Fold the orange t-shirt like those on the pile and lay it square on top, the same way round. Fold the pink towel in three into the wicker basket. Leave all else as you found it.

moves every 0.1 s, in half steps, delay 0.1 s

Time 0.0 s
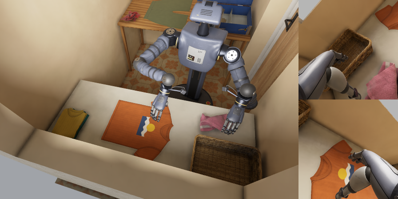C555 R510736383500600500450500413096t515488623i521606624m504606625r487607622l472604602e476714466 L603734362500600500550500587096t515512623i521394624m504394625r487393622l472396602e654750405

hold
R490496505500502500500
R474492515500506500500
R461486522500508500500
R454484526500510500500
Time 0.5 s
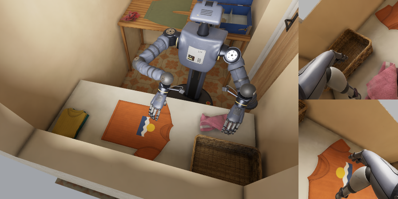C555 R507735385500600500448500415096t515488623i521606624m504606625r487607622l472604602e474713467 L603734362500600500550500587096t515512623i521394624m504394625r487393622l472396602e655750405

R450484528500510500500
R446482530500512500500
R442480532500512500500
R437480533500514500500
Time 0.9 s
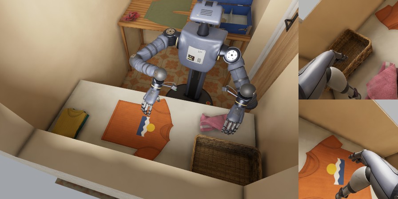C555 R496732391500600500441500419096t515488623i521606624m504606625r487607622l472604602e469713473 L603734362500600500550500587096t515512623i521394624m504394625r487393622l472396602e655750405

R433478535500514500500e469486539
R429478537500516500500
R428478538502516501500
R427476540502516501500
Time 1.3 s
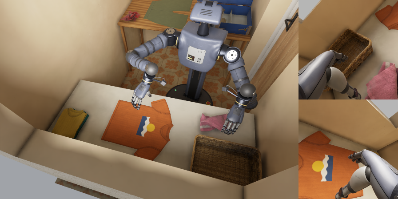C555 R481727399500600500432500426096t515488623i521606624m504606625r487607622l472604602e462711481 L603734362500600500550500587096t515512623i521394624m504394625r487393622l472396602e655750405

R425474541500516500500
R421474543500516500500
R421474543500516500500
R421474543500518500500e479482543
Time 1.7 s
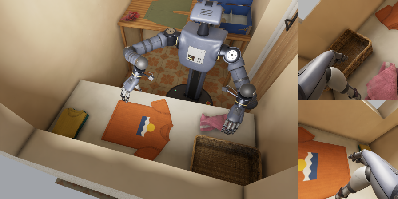C555 R464721408500600500424500435096t515488623i521606624m504606625r487607622l472604602e457709491 L603734362500600500550500587096t515512623i521394624m504394625r487393622l472396602e655750405

R421476543500518500500
R418474543500518500500
R418474543502516501500
R421474543502516501500
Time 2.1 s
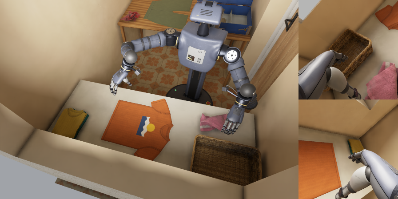C555 R447716417500600500416500446096t515488623i521606624m504606625r487607622l472604602e453706500 L603734362500600500550500587096t515512623i521394624m504394625r487393622l472396602e654750405

R422474542500518500500
R424474540500518500500
R427476540500516500500
R429478540500514500500e495484525
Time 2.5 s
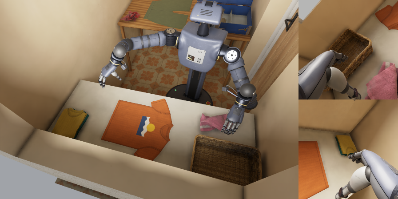C555 R430710427500600500410500457096t515488623i521606624m504606625r487607622l472604602e451704506 L603734362500600500550500587096t515512623i521394624m504394625r487393622l472396602e654750405

R431478538500514503500e496484520
R435478536500514503500e497482516
R437480533500514500500
R442480532500514500500
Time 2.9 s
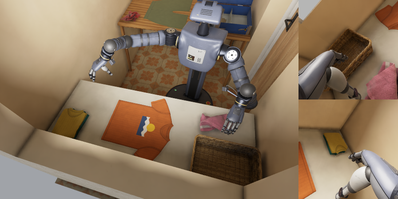C555 R416706435500600500406500467096t515488623i521606624m504606625r487607622l472604602e450700510 L603734362500600500550500587096t515512623i521394624m504394625r487393622l472396602e655750405

R446482530500512500500
R448482527499512502500
R454484524499510502500
R461488522502508501500
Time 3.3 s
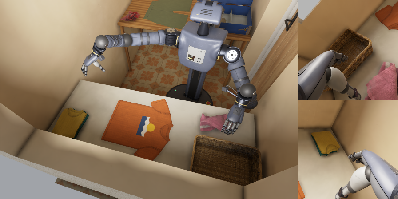C555 R404702441500600500403500476096t515488623i521606624m504606625r487607622l472604602e450698511 L603734362500600500550500587096t515512623i521394624m504394625r487393622l472396602e655750406

R473492516502506501500
R488496508
hold
hold
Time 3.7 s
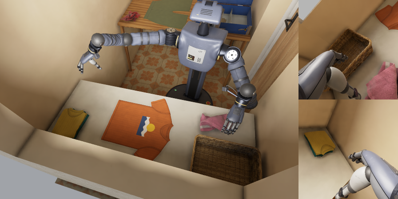C555 R399700444500600500402500479096t515488623i521606624m504606625r487607622l472604602e451696511 L603734362500600500550500587096t515512623i521394624m504394625r487393622l472396602e655750406

R504500498m500499500r500499500
R520506498500496500500
R537512500499492502500t500501500r500499500l500499501
R550514500499488502500t500506502i500497501m500499500r500499500
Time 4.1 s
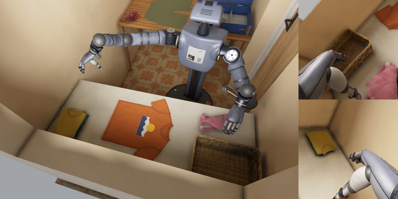C555 R402701444500600500403500477096t515488623i521606624m504606625r487606622l472604602e450697512 L603734362500600500550500587096t515512623i521394624m504394625r487393622l472396602e655750406

R555514500499486502500t500502501m500498500r500498500l500498501
R562518498497486503500i500498501
R569520499497484503500t500501500i500498500m500497500r500498500l500499501e496516533
R574522500497482500500t500506501i500497500m500499500e497512531
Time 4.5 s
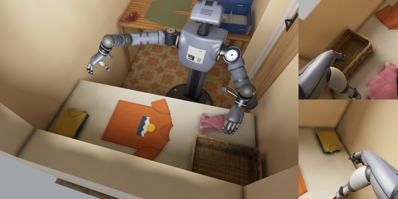C555 R414705443497600498406496467096t515490624i521603625m504604625r488604622l472602603e449702518 L603734362500600500550500587096t515512623i521394624m504394625r487393622l472396602e655750406

R578522498497482500500t500503501i500499500m500497500r500497500e498514524
R581522498499480502500t500505501m500499500r500498500l500498501e498516524
R584524498497480503500t500512502i500499500m500496500r500497500l500498501e499512523
R588526499497480503500t500500499i500503498
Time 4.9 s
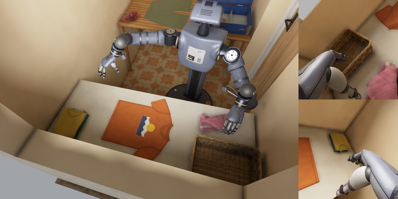C555 R431710443495600496411494454088t515496625i521597627m504601625r488601622l472600605e449705524 L603734362500600500550500587096t515512623i521394624m504394625r487393622l472396602e654750405

R588526499499480502500t500498499i500504498m500496500r500497500l500499500
R589524497499478502500i500506498
R589526497497478503500t500500499m500497500r500497500l500499500
R589526497497478503500
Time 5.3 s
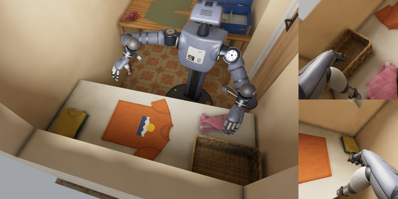C555 R451716442493600493420491441084t515497625i520595627m504597625r488598622l473595607e449707527 L603734362500600500550500587096t515512623i521394624m504394625r487393622l472396602e654750405

R588526499499480502500t500502500i501502498m500497500r500497500l499501500
R588524499497480500500t500509501i500503499m500497500
R585526499496480502500t500503500i500505498m500497500r500497500l499501500e500504487
R581524498497480503500i500499499
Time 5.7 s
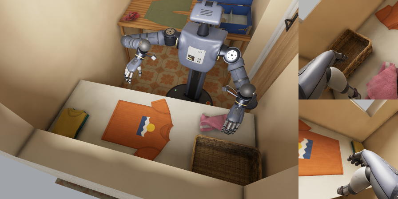C555 R470721441493599490430488430078t515502625i521597626m504594625r488595622l472595607e449710525 L603734362500600500550500587096t515512623i521394624m504394625r487393622l472396602e654750405

R578522498497480503500t500499499m500498500r500497500l500498501
R575522498499482502500i500496500
R569522499499484502500t500501500i500496500m500498500r500498500
R564520499499484502500i500495500
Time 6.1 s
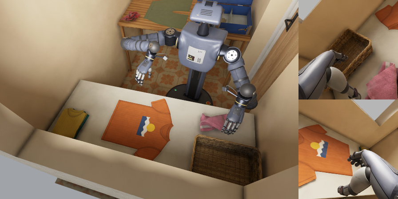C555 R486726441492599487441485421076t515503624i521595625m504592625r488592622l472593608e449711519 L603734362500600500550500587096t515512623i521394624m504394625r487393622l472396602e655750405

R559516498499486502500t500502500m500498500r500498500l500499500
R554514499499488502500t500503500i501500500m500499500
R545512499499490502500t500509500i500498500m500498500
R524508499t499500500m500499500l500499501
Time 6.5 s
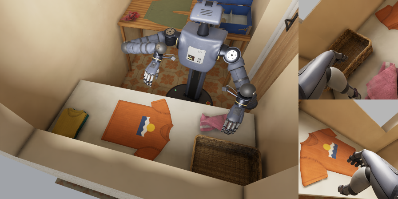C555 R499730440491599485449483415071t515505624i521591626m504590625r488590622l472592608e450713510 L603734362500600500550500587096t515512623i521394624m504394625r487393622l472396602e655750405

R507502501500498500500t500498500l501498501
Rl501499501
Rl500501500
L500498500
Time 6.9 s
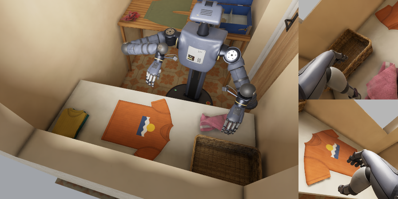C555 R501730440491598485451483415069t515505624i521589625m504589625r488590622l473590609e451713508 L603734362500600500550500587096t515512623i521394624m504394625r487393622l472396602e655750405

R500490500e499486504 L500490500e500492500
R500476500e499470504 L500476500e500476500
R500460500e499460502 L502460501e500462500
R500450500e500454497 L502450501e498452496
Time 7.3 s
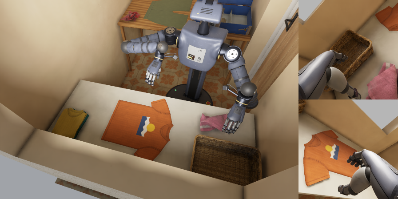C555 R501727440491598485451483415070t515505624i521589625m504589625r488590622l472592608e451710508 L603730362500600500550500587096t515512623i521394624m504394625r487393622l472396602e654748405

R500448500e500454497 L500448500e498452496
R500454500e500456500 L500454500e498454499
R500456500e500456500 L499456502e500456500
R500458503e500458500 L499458502e500458500
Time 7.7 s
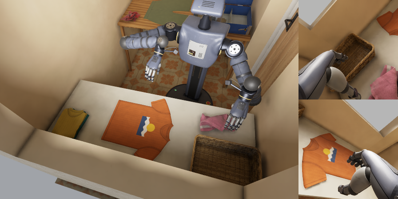C555 R501716440491598485451483415070t515505624i521589625m504589625r488590622l472592608e451700508 L603719362500600500550500587096t515512623i521394624m504394625r487393622l472396602e654737404

R502460501e500460500 L500460500e500460500
R500468500e500464503 L500468500e502464504
R498480499e499474504 L500482500e503478508
hold
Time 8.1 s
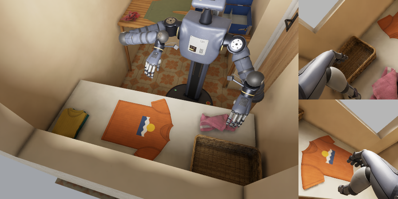C555 R501708440491598485451483415070t515505624i521589625m504589625r488590622l472592608e451691508 L603711362500600500550500587096t515512623i521394624m504394625r487393622l472396602e654729405

hold
hold
hold
hold
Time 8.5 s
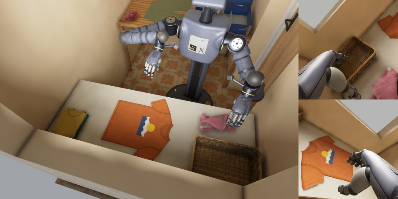C555 R501708440491598485451483415070t515505624i521589625m504589625r488590622l472592608e451690508 L603711362500600500550500587096t515512623i521394624m504394625r487393622l472396602e654728405

R502500501 B500500498
B500500492
B500500483
B500500473
L497498500 B500500465
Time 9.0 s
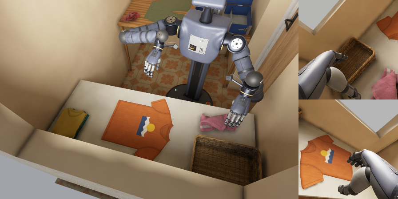C555 R499708442491598485449483416070t515505624i521589625m504589625r488590622l472592608e451690511 L599711361500600500552500586096t515512623i521394624m504394625r487393622l472396602e652728404

R497498503 B500500458
B500500451
L499500502 B500500445
R499500502 B500500439
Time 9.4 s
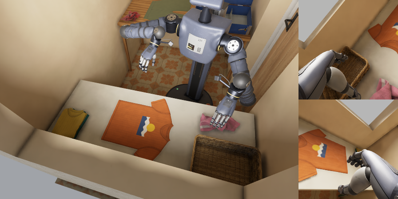C555 R491708454489598486439483423070t515505624i521589625m504589625r488590622l472592608e452690529 L580711361500600500562500579096t515512623i521394624m504394625r487393622l472396602e638728397

B500500433
L499498502 B500500428
B500500424
B500500421
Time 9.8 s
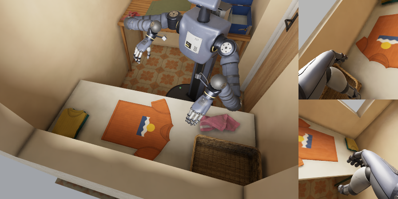C555 R481708475487598489425483436070t515505624i521589625m504589625r488590622l472592608e457690556 L550711366500600500576500565096t515512623i521394624m504394625r487393622l472396602e614728390

B500500419
B500500418
B500500417
B500500417
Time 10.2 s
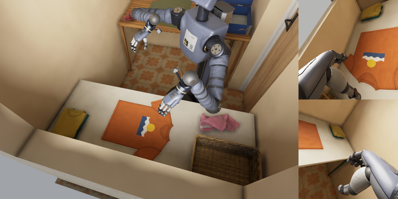C555 R475708502485598492412483456070t515505624i521589625m504589625r488590622l472592608e471690586 L516711380500600500589500545096t515512623i521394624m504394625r487393622l472396602e583728387

B500500419
B500500421
B500500424
B500500428
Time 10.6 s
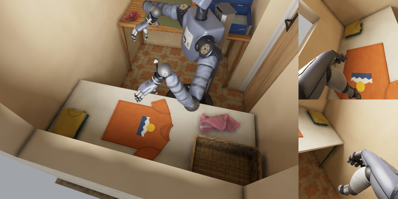C555 R475708530483598496404483479070t515505624i521589625m504589625r488590622l472592608e492690613 L485711402500600500598500522096t515512623i521394624m504394625r487393622l472396602e552728392

B500500433
B500500439
B500500445
B500500451
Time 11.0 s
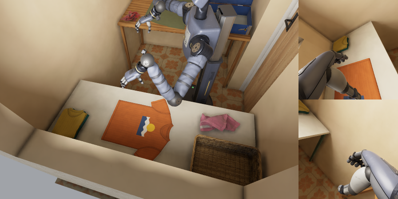C555 R481708553483598500402483499070t515505624i521589625m504589625r488590622l472592608e515690630 L464711425500600500600500501096t515512623i521394624m504394625r487393622l472396602e528728402

B500500458
L501500498 B500500467
R500500497 B500500475
B500500483
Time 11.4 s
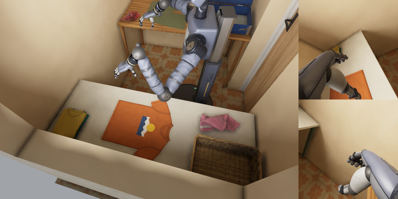C555 R487708567483598502402483512070t515505624i521589625m504589625r488590622l472592608e530690639 L454711442500600500599500488096t515512623i521394624m504394625r487393622l472396602e514728411

L501500496 B500500491
B503500498
B513500500
B525500501
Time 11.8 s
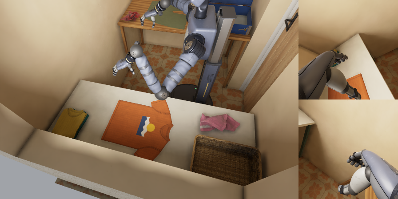C555 R489708570483598503403482515070t515505624i521589625m504589625r488590622l472592608e534690641 L452711446500600500599500485096t515512623i521394624m504394625r487393622l472396602e511728414

B537500501
B547500501
R494502500 B555500500
B561500500
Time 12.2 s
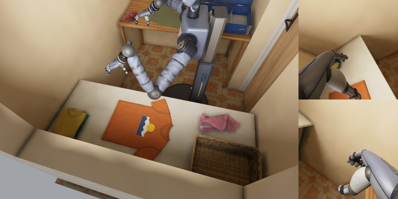C555 R474708572483598503403482515070t515505624i521589625m504589625r488590622l472592608e519690643 L437711448500600500599500485096t515512623i521394624m504394625r487393622l472396602e496728416

B564500500
B564500500
B561500500
B557500500
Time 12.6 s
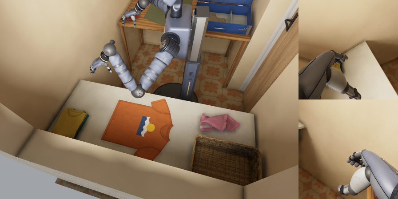C555 R447708576483598503403483515070t515505624i521589625m504589625r488590622l472592608e492690647 L410711452500600500599500485096t515512623i521394624m504394625r487393622l472396602e470728420

B550500500
B540500500
B529500500
B517500500
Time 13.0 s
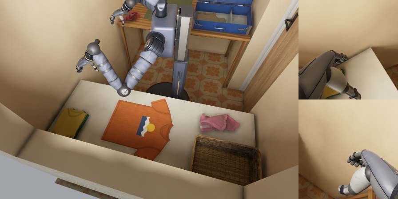C555 R424708579483599502403483515070t515505624i521589625m504589625r488590622l472592608e471690650 L388712456500600500599500485096t515512623i521394624m504394625r487393622l472396602e448728423

B506500502
B500500506
B499500512
B499500520
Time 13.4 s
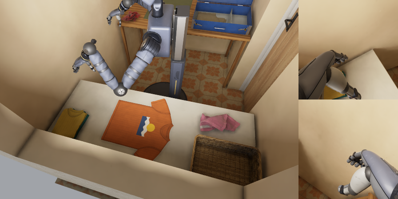C555 R420708579483598502403483514070t515505624i521589625m504589625r488590622l472592608e465690650 L385711455500600500599500486096t515512623i521394624m504394625r487393622l472396602e444728423

B500500528
R497500497 L500502497 B500500535
B500500541
B500500547
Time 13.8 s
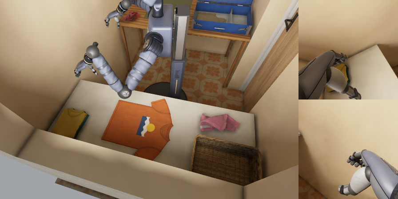C555 R416708571483598501402483507070t515505624i521589625m504589625r488590622l472592608e456690646 L391711445500600500600500494096t515512623i521394624m504394625r487393622l472396602e453728417

R501500498 B500500553
B500500559
L501500498 B500500564
B500500568
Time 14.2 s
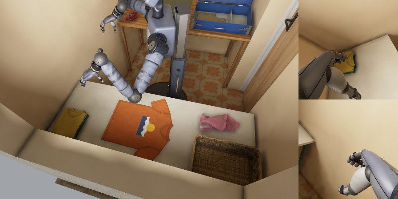C555 R410708554483598498402483491070t515505624i521589625m504589625r488590622l472592608e437690634 L405711425500600500600500509096t515512623i521394624m504394625r487393622l472396602e470728408

B500500572
B500500576
B500500579
R501500498500498500500 B500500581
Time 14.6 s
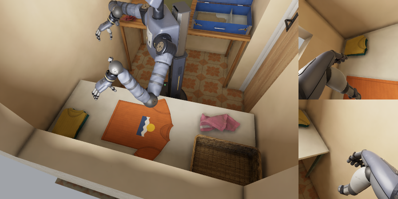C555 R407708529483598495406483470070t515505624i521589625m504589625r488590622l472592608e416690613 L429711402500600500595500530096t515512623i521394624m504394625r487393622l472396602e497728400

B500500583
B500500585
B500500585
B500500584
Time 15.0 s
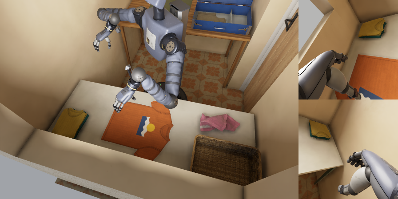C555 R409708501485599491417483447070t515505624i521589625m504589625r488590622l472592608e397690584 L462711383500600500585500553096t515512623i521394624m504394625r487393622l472396602e528728397

B500500583
B500500582
B500500580
B500500577
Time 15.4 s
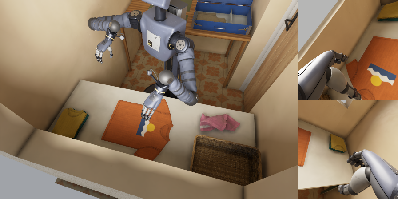C555 R418708473488599487433483428070t515505624i521589625m504589625r488590622l472592608e386690551 L499711373500600500569500573096t515512623i521394624m504394625r487393622l472396602e559728403

B500500573
B500500569
B500500565
B500500560
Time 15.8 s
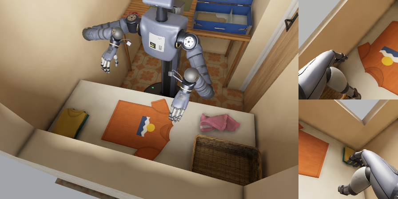C555 R432708452491599485450483415070t515505624i521589625m504589625r488590622l472592608e383690521 L533711372500600500551500586096t515512623i521394624m504394625r487393622l472396602e585728415

R499498502 B500500554
B500500548
B500500542
L497500500 B500500535
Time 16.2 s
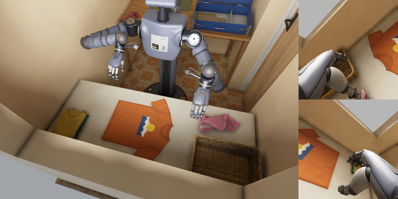C555 R446708438494598484465483408070t515505624i521589625m504589625r488590622l472592608e386690498 L558711376500600500536500593096t515512623i521394624m504394625r487393622l472396602e603728427

B500500528
R499500502500502500500 B500500522
B500500515
R499500502 L497498500
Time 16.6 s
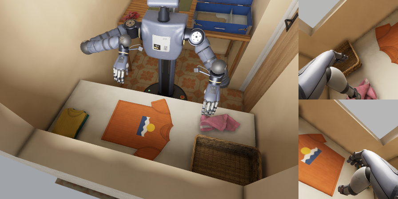C555 R454708432495599483473483405070t515505624i521589625m504589625r488590622l472592608e389690486 L571711380500600500527500596096t515512623i521394624m504394625r487393622l472396602e611728435

hold
hold
hold
R500500500
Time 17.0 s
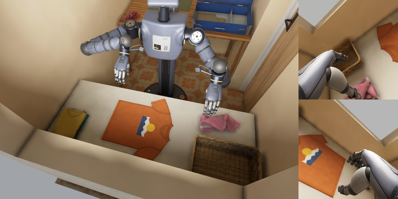C555 R454708431495598483474483405070t515505624i521589625m504589625r488590622l472592608e389690484 L573711380500600500526500596096t515512623i521394624m504394625r487393622l472396602e612728435

hold
hold
R489508485 L481506494t500499500i500501500m500501500r500501500e504494498
R479514469503500500500 L464512487i500501500m500501500r500502500l500501501e507488495
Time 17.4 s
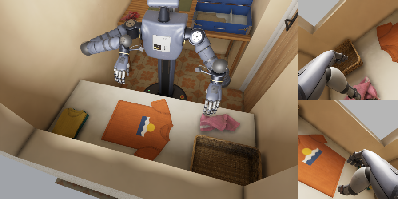C555 R454708431495598483474483405070t515505624i521589625m504589625r488590622l472592608e389690484 L573711380500600500526500596096t515512623i521394624m504394625r487393622l472396602e612728435

R471520460 L452516483t500494502i500503501m500502500r500502500e509482492
R468524454503500500500 L446520480t500498501m500503500r500503500l500502501e509478492
R468528452504500498500 L444526479e506476490
R468530449 L443530478t500499500i500503500m500503500r500503500l500501501e500480487
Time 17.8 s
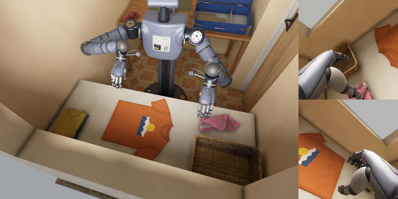C555 R449712423496599486474485405070t515505624i521589625m504589625r488590622l472592608e388693488 L563714377500600500526500596096t515508624i521397625m504396625r488396622l472397603e613724434

R466536447504500498500 L439532477t500495501i500503501m500501500l500502501e482492482
R463538445 L435534474t500497500i500503500m500503500r500503500l501500500e463510482
R463542445504500498500 L435540474t500494502i500503501l500502501
R463546445504500498500 L435544474t500486503i500508502m500504501r500504500l500502501
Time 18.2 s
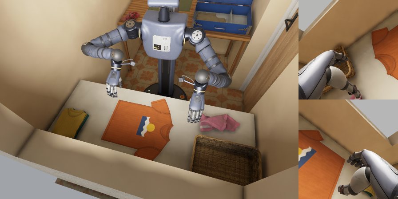C555 R441719412497599489474488404070t515505624i521589625m504589625r488590622l472592608e388696489 L550721372500600500526500596092t515506625i521400626m504398625r488399622l472401605e609722430

R466550447504500498500 L435546474t500499500i500502499m500504500
R468552449504502498500 L438548474m500505500r500504500l500502501
R469554447503502500500 L440552475i500498498
R470556448503500500500 L441554473t500501499i500502500m500504500r500504500l500502501
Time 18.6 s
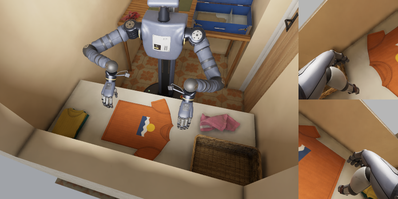C555 R434730400498600493473493404070t515505624i521589625m504589625r488590622l472592608e389700488 L536731366500600500526500596081t515500626i521405626m504403625r488403622l473403606e599726427

R472558453504500498500 L444556473500502500500t500498499i500503500
R472558455504500498500 L447556476t500497500i500505500m500504500r500504500l500503501
R475558458504500498500 L451556477t500497500m500502500
R478558461504500498500e515512479 L454556477t500496500i500501500r500503500l500503501
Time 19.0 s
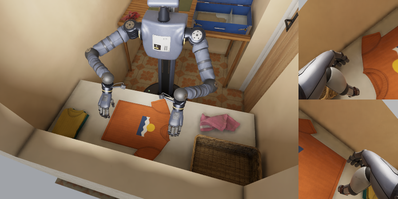C555 R427743390499600497473497404070t515505624i521589625m504589625r488590622l472592608e392705484 L524744361500600501527499596078t515501624i521408625m504408625r488407621l473406607e589730426

R483556464503500500500 L459554478t500485501i500506501m500504500
R483554467503500500500 L462554480t500498500i500501500m500501500
R485556471 L466552481t500490500i500508500m500504500
R487554476 L469554481t500505499i500497499m499500500
